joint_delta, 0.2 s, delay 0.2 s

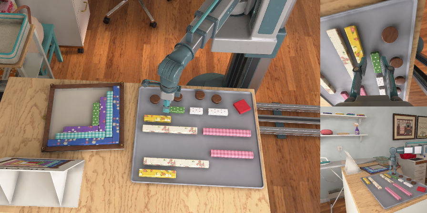R joints -60 89 57 61 0 -89 69, 337 502 54, 0 0 -100, -16 -99 0, 37. Torso joints 660. Camera 373 1256 1220, -1 -54 -84, -100 -3 3

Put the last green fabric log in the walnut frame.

R474498490490500502442500
